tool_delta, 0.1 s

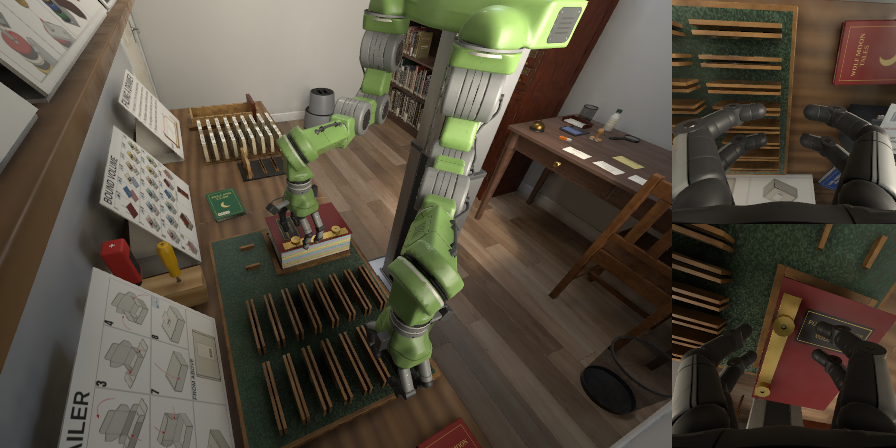R -66 570 604, 0 100 0, -68 0 73, 69, tips 18 -43 146, 18 43 147, -18 42 147, -18 -42 147. L 131 555 245, 1 100 -1, 41 -1 -91, 36, tips 18 27 131, 18 -26 131, -18 -26 130, -18 26 131. Base. Camera 695, 3 66 75, 100 -5 0

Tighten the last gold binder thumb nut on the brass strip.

R500501478500500500501t500500500i500501500m500500500r500500500 L500500499500500500499t500500501i500499500m500501500r500500500 B500500500
